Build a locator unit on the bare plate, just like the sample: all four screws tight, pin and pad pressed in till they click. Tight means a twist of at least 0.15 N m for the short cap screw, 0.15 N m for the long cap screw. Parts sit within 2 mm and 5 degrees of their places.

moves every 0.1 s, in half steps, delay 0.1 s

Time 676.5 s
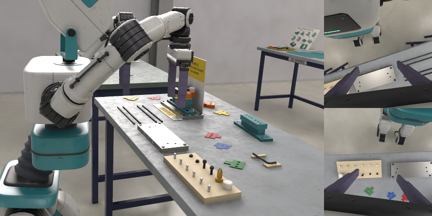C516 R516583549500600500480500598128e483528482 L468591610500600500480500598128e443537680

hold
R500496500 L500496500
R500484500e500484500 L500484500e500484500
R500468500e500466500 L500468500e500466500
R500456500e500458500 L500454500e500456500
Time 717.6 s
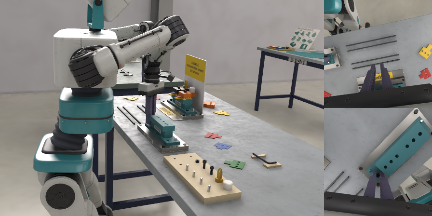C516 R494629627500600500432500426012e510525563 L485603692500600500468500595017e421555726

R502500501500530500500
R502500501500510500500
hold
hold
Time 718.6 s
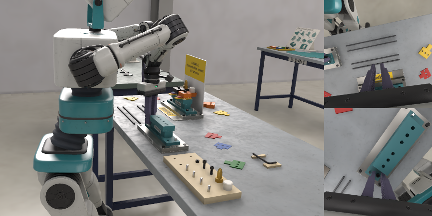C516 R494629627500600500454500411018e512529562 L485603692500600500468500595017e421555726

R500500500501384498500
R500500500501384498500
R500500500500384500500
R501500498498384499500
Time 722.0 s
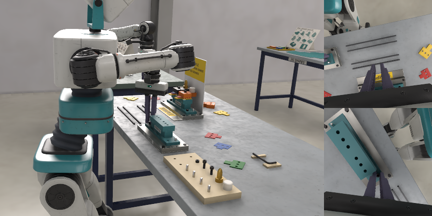C516 R494629628500600500415500553012e519547558 L485603692500600500468500595017e421555726

R501500498500616500500
R501500498500616500500
R501500498500616500500
R501500498500616500500
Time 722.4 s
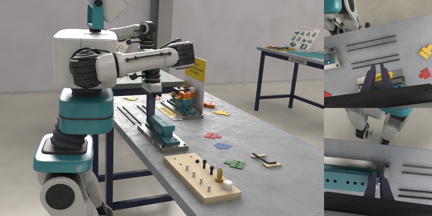C516 R494629628500600500488500599012e518545558 L485603692500600500468500595017e421555726

R501500498500616500500
R501500498500616500500
R501500498500618500500
R501500498500618500500
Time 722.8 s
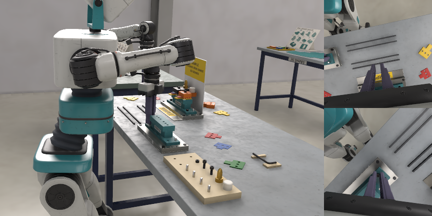C516 R494629628500600500570500571012e518542558 L485603692500600500468500595017e421555726

R501500498500616500500
R501500498500616500500e493478506
R501500498500616500500
R500502500500616500500
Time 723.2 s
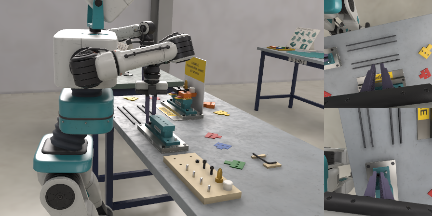C516 R494629628500600500599500489011e517538559 L485603692500600500468500595017e421554726

R500502500500616500500
R500502500500616500500
R500502500500616500500
R500502500500616500500
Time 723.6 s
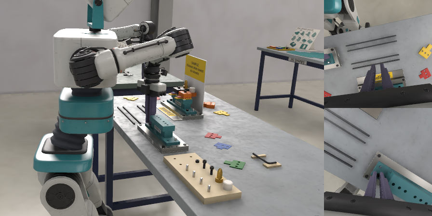C516 R494629628500600500553500415011e515534560 L485603692500600500468500595017e421554726

R500502500500616500500
R500502500500616500500e486470509
R500502500500614500500
R500502500500608500500
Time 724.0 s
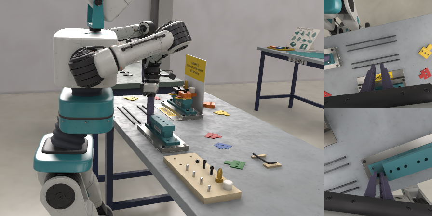C516 R494629628500600500467500406011e512528562 L485603692500600500468500595017e421554726

R500502500500598500510
R500502500500566500507
R500502500500530500500
R500502500500510500500
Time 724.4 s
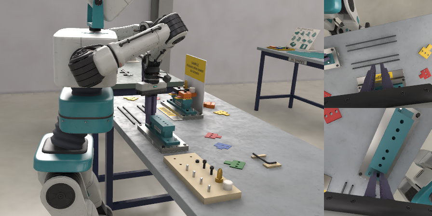C516 R494629628500600500419500442018e510525563 L485603692500600500468500595017e421554726

R500500500
hold
hold
hold
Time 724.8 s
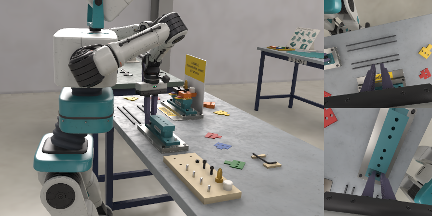C516 R494629627500600500418500443018e510525563 L485603692500600500468500595017e421554726

hold
R500500500500450500500
R500500500500400500500
R500500500500386500500
R502500501500384500500
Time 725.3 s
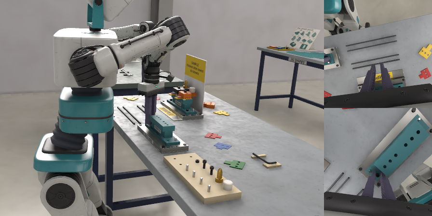C516 R494629627500600500464500407018e513529562 L485603692500600500468500595017e421554726

R500500500500384500500
R500502500500384500500
R500500500500384500500
R502500501500384500500
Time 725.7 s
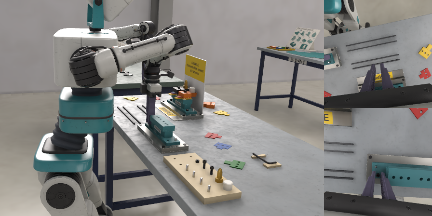C516 R494629627500600500551500414018e515535560 L485603692500600500468500595017e421554726

R500500500500384500500
R500502500500384500500
R500500500500384500500
R500500500500384500500
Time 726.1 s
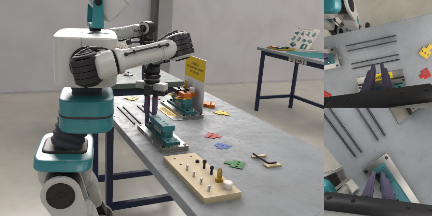C516 R494629627500600500599500486018e517540559 L485603692500600500468500595017e421554726

R500500500500384500500
R500500500500384500500
R500500500500384500500
R500500500500384500500
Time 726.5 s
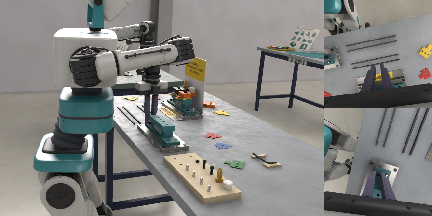C516 R494629627500600500573500569018e518543558 L485603692500600500468500595017e421554726

R500500500500384500500e501504498
R500500500500384500500
R500500500500384500500
R500500500500384500500
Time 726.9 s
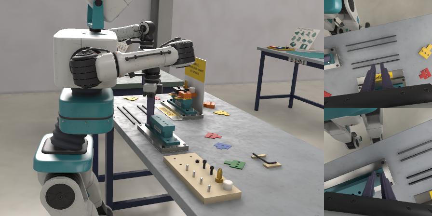C516 R494629628500600500492500600018e519545558 L485603692500600500468500595017e421555726

R498502499498384499500
R500500500498384499500
R499500502500384500500
R500500500500386500500
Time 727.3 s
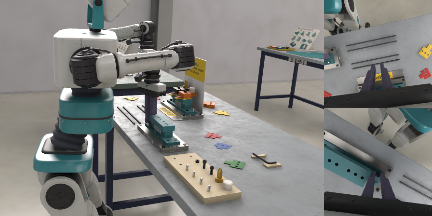C516 R494629628500600500417500556018e519548558 L485603692500600500468500595017e421555726

R500500500500390500500
R500500500500402500482
R500500500500436500500
R500500500500470500500
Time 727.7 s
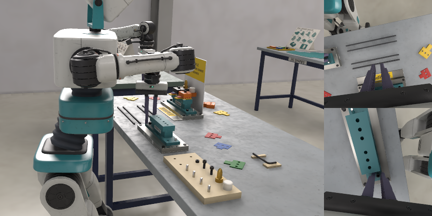C516 R494629628500600500401500489012e519549557 L485603692500600500468500595017e421555726

R502500501500488500500
hold
hold
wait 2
R500500500501550498500
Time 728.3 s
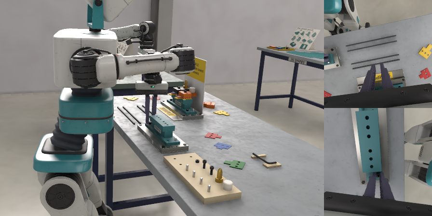C516 R494629628500600500401500484012e519550557 L485603692500600500468500595017e421555726

R500500500501600498500e497484503
R500500500500616500500
R502500501500616500500
R502500501500616500500
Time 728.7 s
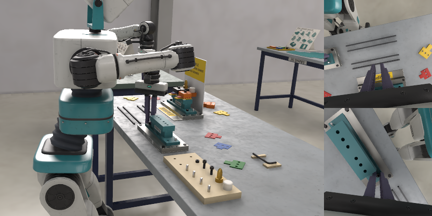C516 R494629628500600500415500553012e519547558 L485603692500600500468500595017e421555726

R502500501500616500500
R502500501500616500500
R502500501500616500500
R503500499500616500500
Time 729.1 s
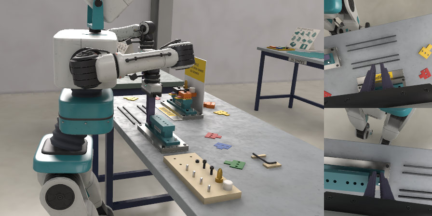C516 R494629628500600500488500599012e518545558 L485603692500600500468500595017e421555726

R503500499500616500500
R503500499501616498500
R503500499501616498500
R503500499500618500500
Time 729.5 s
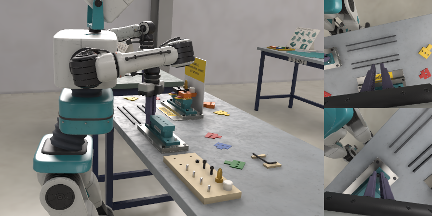C516 R494629628500600500570500571012e518543559 L485603692500600500468500595017e421555726

R501500498500618500500
R501500498501616498500e494476504
R501500498500616500500
R501500498500616500500
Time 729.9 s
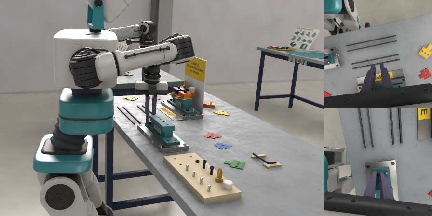C516 R494629628500600500599500489012e517539559 L485603692500600500468500595017e421554726

R501500498498616499500
R501500498498616499500
R501500498500616500500
R501500498500616500500
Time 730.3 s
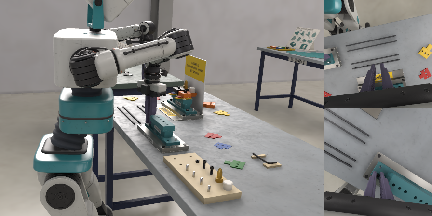C516 R494629628500600500553500415012e515535560 L485603692500600500468500595017e421555726

R500500500498616499500
R500500500498616499500
R500500500500614500500
R500500500501610498500e484468509
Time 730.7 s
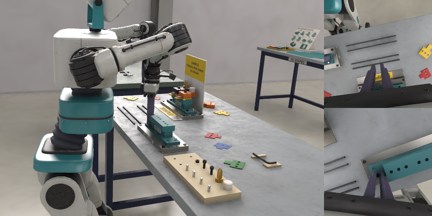C516 R494629628500600500467500405012e513530562 L485603692500600500468500595017e421555726

R500500500500598500510
R500500500500564500506
R500500500500530500500
R500500500500510500500
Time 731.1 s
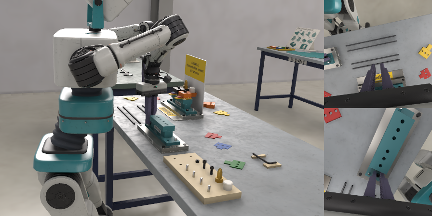C516 R494629627500600500419500441012e511526563 L485603692500600500468500595017e421554726

hold
hold
hold
hold
R500498500500450500500
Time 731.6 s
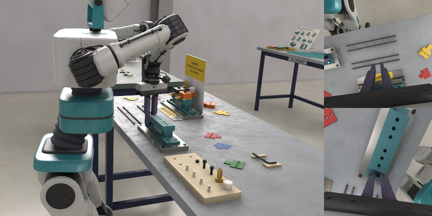C516 R494629627500600500418500443018e511526563 L485603692500600500468500595017e421554726

R500498500500402500500
R500500500500386500500
R500502500500384500500
R500500500500384500500
